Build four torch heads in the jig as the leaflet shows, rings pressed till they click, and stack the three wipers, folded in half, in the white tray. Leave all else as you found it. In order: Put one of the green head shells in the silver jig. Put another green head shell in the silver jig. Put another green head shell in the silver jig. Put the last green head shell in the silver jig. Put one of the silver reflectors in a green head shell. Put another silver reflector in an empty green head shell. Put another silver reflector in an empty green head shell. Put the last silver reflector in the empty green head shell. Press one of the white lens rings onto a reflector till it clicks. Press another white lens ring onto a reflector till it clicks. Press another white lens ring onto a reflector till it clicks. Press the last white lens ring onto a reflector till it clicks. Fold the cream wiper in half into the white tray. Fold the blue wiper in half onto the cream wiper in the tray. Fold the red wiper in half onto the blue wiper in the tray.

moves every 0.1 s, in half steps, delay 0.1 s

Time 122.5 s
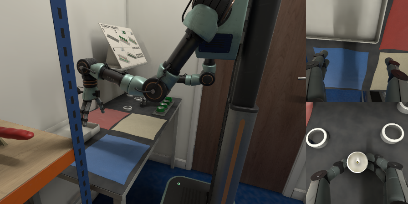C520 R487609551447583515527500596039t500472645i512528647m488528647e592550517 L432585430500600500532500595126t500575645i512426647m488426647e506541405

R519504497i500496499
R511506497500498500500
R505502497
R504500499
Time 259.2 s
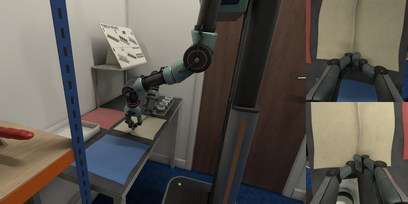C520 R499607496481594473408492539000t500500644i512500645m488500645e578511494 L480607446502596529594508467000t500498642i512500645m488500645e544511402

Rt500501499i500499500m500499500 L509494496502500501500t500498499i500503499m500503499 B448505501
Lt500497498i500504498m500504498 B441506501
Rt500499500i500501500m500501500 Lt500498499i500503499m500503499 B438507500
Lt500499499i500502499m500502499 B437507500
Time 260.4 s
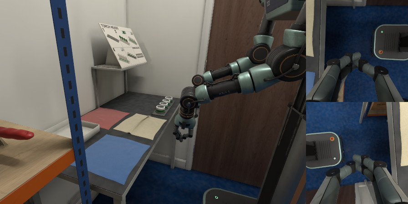C520 R557606468480594473408491538000t500501643i512499644m488499644e634511468 L539606419501595530594509467000t500499642i512501644m488501644e601511376

Rt500505497i500497499m500497499
Rt500502499i500499500m500499500 Lt500491495i500508496m500508496
Rt500504498i500498499m500498499 Lt500494496i500506497m500506497
Rt500502499i500499500m500499500 Lt500494497i500505498
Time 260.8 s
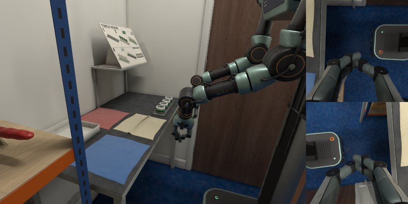C520 R555607469481594473408492538000t500500643i512499644m488499644e634511468 L537607420502596530594508467000t500498642i512501644m488501644e600511376

Rt500500499i500501501m500501501 Li500506497
Rt500501499i500501500m500501500 Lt500492496i500507497m500507497
Rt500499500i500501500m500501500 Lt500495497i500505497m500505497
Rt500504498i500498499m500499499 Lt500497498i500504498m500503498
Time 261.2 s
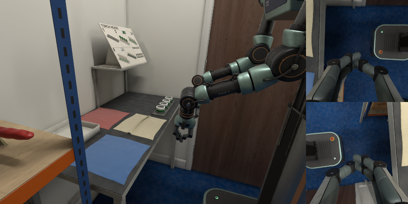C520 R556606469480594473408492538000t500500643i512499645m488499645e634511468 L538606420502595530594509467000t500499642i512500645m488501645e601511376

Rt500509495i500494497m500494497 Lt500498499i500503499m500503499
Rt500510495 Lt500493496i500506497m500507497
Rt500508496i500495498m500495498 Lt500491495i500508496m500508496
R502498499t500506497i500497499m500497499 Lt500495498i500505498m500505498
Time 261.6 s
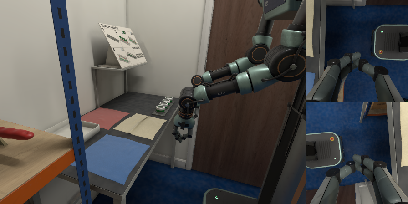C520 R556606469480594473408492538000t500500643i512498644m488498644e634511468 L538606420502595530594508467000t500499642i512500645m488500645e601511376

Rt500503498i500499499m500499499 Lt500496498i500504498m500504498
Rt500500499i500501500m500501500 Lt500497498i500503498m500503498
Rt500501499 Lt500501500i500500499m500500499
Rt500509495i500494497m500494497 Lt500498500i500502499m500502499
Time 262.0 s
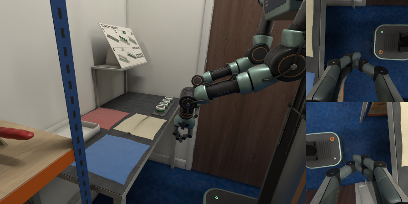C520 R556606469480594473408492538000t500500643i512499644m488499644e634511468 L538606420502595530594508467000t500499642i512500645m488500645e601511376

Rt500514492i500490495m500490495 Lt500490494i500509495m500509495
Rt500513493i500491496m500491496 Lt500487493i500511494m500511494
Rt500509495i500494497m500494497 Lt500496498i500505498m500505498
Rt500506497i500496499m500496499 Lt500494496i500506497m500507497
Rt500503499i500499500m500499500 Lt500494497m500506497
Rt500502499 Lt500497498i500504498m500504498
Rt500496502i500504502m500504502 Lt500495498i500505498m500505498
Rt500495502i500505502m500505502
Lt500496498
Lt500501501i500501500m500500499
Rt500496501 Lt500504502i500498501m500498501
Rt500497501i500503501m500503501 Lt500503501i500499500m500499500
Rt500499500i500501500m500502500 Lt500503501i500499500
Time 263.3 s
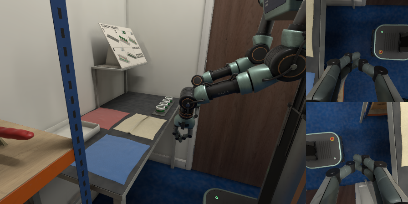C520 R556606469480594473408492538000t500500643i512499645m488499644e634511468 L538606420502595530594508467000t500499643i512499645m488499645e601511376

Rt500504498i500498499m500498499
Rt500506497i500496498m500496498 Lt500496498i500505498m500505498
Rt500508495i500494497m500494497 Lt500495497i500505497m500506497
Rt500506497i500496499m500497499 Lt500496498m500505498
Rt500505497i500497499 Lt500498499i500503498m500503498
Rt500506497m500497499 Lt500495497i500505497m500505497
Rt500502499i500500499m500500501 Lt500494497i500506497m500506497
Rt500501499i500501500 Lt500492495i500507496m500507496
Rt500500499m500501500 Lt500491495i500508496m500509496
Rt500501499m500500499 Lm500508496
Rt500505498i500497499m500498499 Lt500490494i500509495m500509495
Rt500512493i500491496m500492496 Lt500492495i500508496m500508496
Rt500511494i500492496
Rt500504498i500498499m500498499 Lt500491495m500508496
Rt500502499i500499500m500499500 Lt500490495i500509496
hold
Ri500499500m500499500 Lt500492496i500507497m500507497
Rt500499500i500502501m500502501 Lt500498499i500503499m500503499
Rt500499501m500503501 Lt500501500i500501500m500501500
Rm500502501 Lt500502501i500499500m500499500
Rt500501499i500501500m500501500
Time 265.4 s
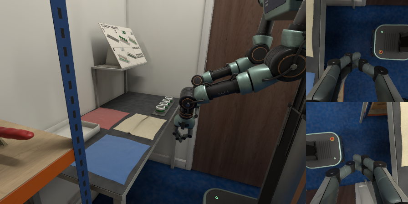C520 R556606469480594473408492538000t500500644i512499645m488499645e634511468 L538606420502595530594508467000t500500643i512500645m488500645e601511376

Rt500496502i500504502m500504502 Lt500499500i500501499m500501499
Rt500495502i500505502m500505502 Lt500496498i500504498m500505498
Rt500502499i500499500m500499500 Lt500495497i500506497m500506497
Rt500498501i500502501m500503501 Lt500497498i500504498m500504498
Lt500498499
R498496501t500495502i500505502m500505502 L498496501t500501500i500500499m500500499
R490490506t500482503i500518503m500518503 L491492504t500517503i500485502m500485502
R477482515502498499500t500472503i500532503m500533503 L475484508498500499500t500536504i500470503m500471503
R463472523505498495500t500461502i500538502m500538502 L455472513496500499500t500541504i500465503m500465503
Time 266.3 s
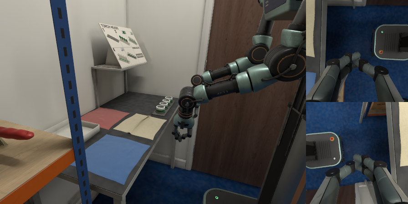C520 R555606469480594473408492538000t500499643i512500645m488500645e634511468 L537606420502595530594509467000t500500642i512499645m488499645e600511376

R447460534505498495500 L437462518494502500500
R433448540508498494500i500516499m500515499 L421452522492502500500t500518499i500479499m500479499
R428440545510498492500 L413444524490500499500
R426434544510498492500 L409438521490500499500m500492499
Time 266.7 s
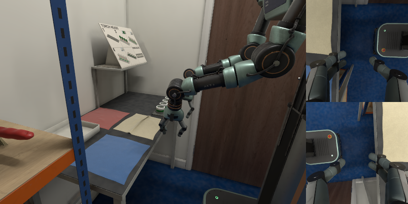C520 R544598476484596477407493536057t500462646i512536647m488536647e624510471 L524598424502597526594507466057t500539646i512465648m488465648e589509380

R431432541508498494500 L415434516490500499500
R435426541508500494500 L421428518489500501500
R438422537510500494500 L428422522489500501500
R439418533510500494500 L434418530492500500500
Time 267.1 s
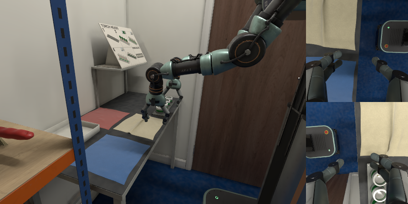C520 R528583486489598483406496535061t500460645i512539647m488539647e610505476 L504584428503598518594504466069t500544645i512457647m488457647e572502387

R443418528508500494500 L443416536492500500500
R446414525508502494500 L451412543491502502500
R452414518508502494500 L459408545493502502500
R453408514510502494500 L461404543494502500500
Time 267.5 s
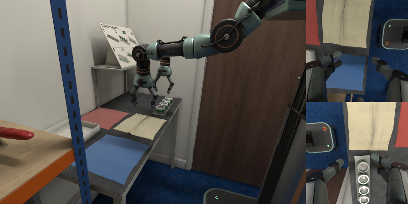C520 R515566492494599490407498536062t500460645i512539647m488539647e596497480 L491567435502599511594502465069t500544645i512457647m488457647e560491394

R457406507508502494500 L469404539492502500500
R456400503507502496500 L469398537491502504500
R462408502507502496500 L475404533491502504500
R469420500507500496500 L481416526491502502500
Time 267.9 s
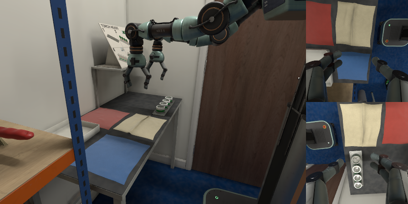C520 R505546495498600496407499537062t500460645i512539647m488539647e585488481 L482546445501600505593501464069t500544645i512457647m488457647e551478402

R478438498505500497500 L489436518494502500500
R488458499502502499500 L493456511
R496476499 L499474504498500501500
R501488498
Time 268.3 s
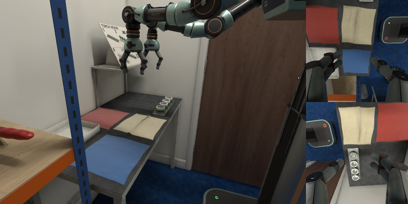C520 R499532495500600500407500538062t500460645i512539647m488539647e578480481 L478532449501600501593500463069t500544645i512457647m488457647e546467406

R502496499 L505496497
hold
hold
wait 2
L507496496
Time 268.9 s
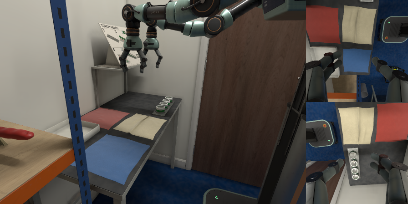C520 R499531495500600500407500538062t500460645i512539647m488539647e578479481 L478531449500600500593500463069t500544645i512457647m488457647e546466407

hold
hold
hold
L505498497
R502504499e495500503 L505504497e496500499
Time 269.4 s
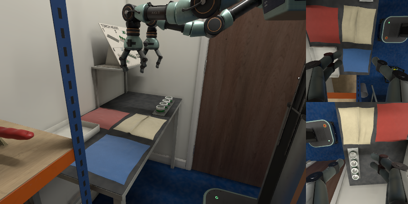C520 R499531495500600500407500538062t500460645i512539647m488539647e578479481 L478531449500600500593500463069t500544645i512457647m488457647e546467407

R502514499e495510503 L505512497e496508499
R504522499e495518503 L505522497e494518498
R504528499e495526503 L502528499e494524500
R502536499e495534503 L502536499e494532500
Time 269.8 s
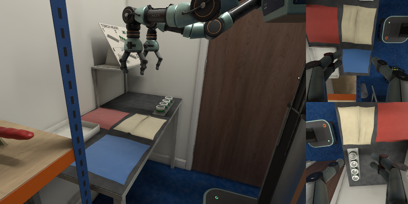C520 R499534495500600500407500538062t500460645i512539647m488539647e578482481 L479534449500600500593500463069t500544645i512457647m488457647e546470407

R502542499e495538503 L503542497e494536498
R502550499e497538503 L505550497e494536498
R504552499e497538503 L505550497e494534498
R504542499e497536503 L505542497e494532498
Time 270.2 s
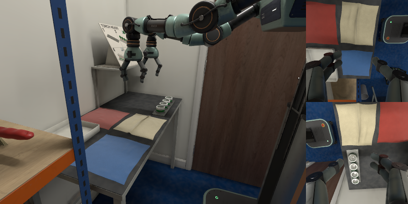C520 R499544495500600500407500538062t500460645i512539647m488539647e578491481 L478544449500600500593500463069t500544645i512457647m488457647e546479407

R502538499e495534503 L505536497e496532499
R502538499e495534503 L505536497e496532499
R502538499e495534503 L504538499e494532500
R502540499e495536503 L504542499e494534500
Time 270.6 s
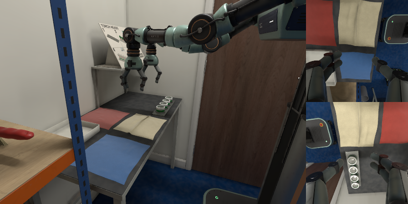C520 R499554495500600500407500538062t500460645i512539647m488539647e578500481 L478554449500600500593500463069t500544645i512457647m488457647e546488407

R502542499e495536503 L503540497e496536499
R504540499e498536501 L503538497e496536499
R504540499e498536501 L505540497e496534499
R502538499e495534503 L505538497e496534499
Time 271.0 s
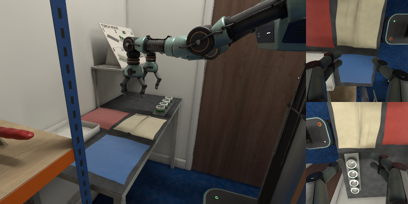C520 R499564495500600500407500538062t500460645i512539647m488539647e578510481 L478563449500600500593500463069t500544645i512457647m488457647e546498407

R502536499e495534503 L505536497e496534499
R502534499e495536503 L505536497e496534499
R504538499e498536501 L504538499e496534499
R504540499e495536503 L502538499e496534499
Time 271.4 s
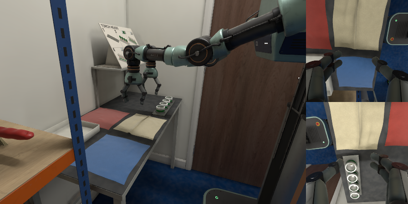C520 R499572495500600500407500538062t500460645i512539647m488539647e578518481 L478572449500600500593500463069t500544645i512457647m488457647e546507407

R502540501e495536503 L502538499e496534499
R502542501e495536503 L503542497e496536499
R502542499e498538501 L505542497e496538499
R502542499e498538501 L505542497e496538499
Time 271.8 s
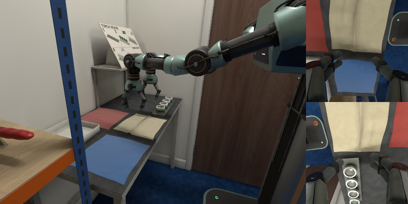C520 R499582495500600500407500538062t500460645i512539647m488539647e578528481 L478581449500600500593500463069t500544645i512457647m488457647e546516407

R502540499e496538501 L505540497e496536499
R504540499e498538501 L505540497e496536499
R504536499e498536501 L502536499e496534499
R502538499e495536503 L502538499e496534499
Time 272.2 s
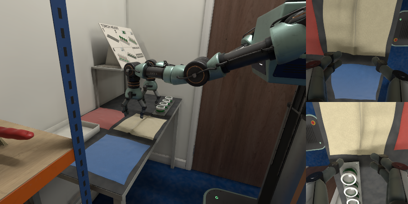C520 R499591495500600500407500538062t500460645i512539647m488539647e578537481 L479591449500600500593500463069t500544645i512457647m488457647e546525407

R502540499e495536503 L504538499e496536499
R502538499e496536501 L505536497e498538499
R502528501e496534501 L503528497e498536499
R502520499e496526501 L503520497e498530499
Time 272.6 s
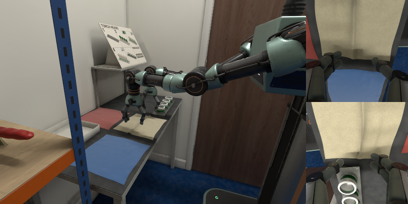C520 R499600495500600500407500538062t500460645i512539647m488539647e578547481 L478600449500600500593500463069t500544645i512457647m488457647e546534407

R502512499e496514501 L504512499e496514499
hold
hold
hold
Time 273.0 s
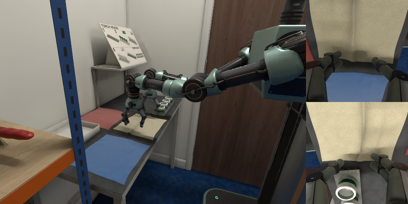C520 R499603495500600500407500538062t500460645i512539647m488539647e577551481 L478603449500600500593500463069t500544645i512457647m488457647e546540407

hold
R502502501 L503500497
R504504501 L503504497
R504508499502500501500 L503510497
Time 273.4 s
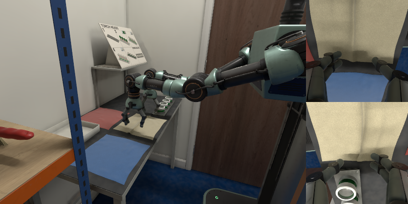C520 R499604495500600500407500538062t500460645i512539647m488539647e577551481 L479603449500600500593500463069t500544645i512457647m488457647e546539407

R504512499 L503512497
R503518497 L503516497501500502500
R504522499499498502500 L503522497
R504522499 L505522497
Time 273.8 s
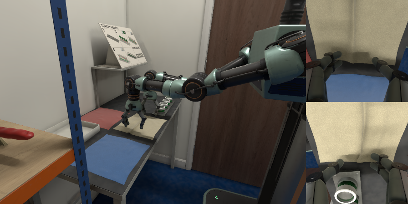C520 R499606495500600501407500538062t500460645i512539647m488539647e578552481 L478606449500600500593501463069t500544645i512457647m488457647e546539406

R504518499 L503516497
R502512499502500501500 L505514497
R502510501 L503510497
R502504499 L505504497
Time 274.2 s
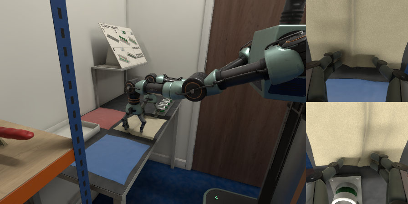C520 R499611495499600501407499537062t500460645i512539647m488539647e579553481 L478611449499600500593501463069t500544645i512457647m488457647e545539406

R502502499 L505502497
hold
hold
hold
